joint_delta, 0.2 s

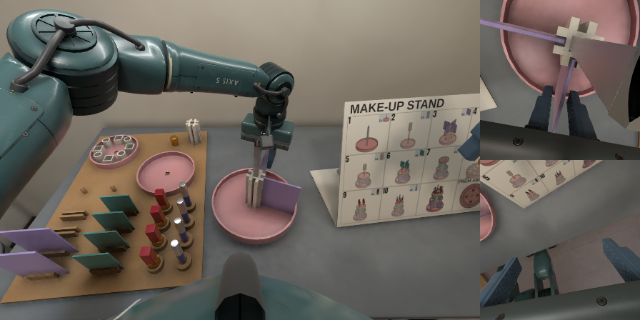R joints 137 80 -102 121 -64 115 -125, 302 -351 319, -1 -1 -100, -16 -99 1, 110. L joints 103 -5 -117 65 -65 71 41, 499 -61 108, 0 0 -100, 36 93 0, 21. Torso joints 317. Base. Camera 111 0 498, 71 0 -70, 0 -100 0

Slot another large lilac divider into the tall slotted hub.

L516504510503508515499500 B500500500
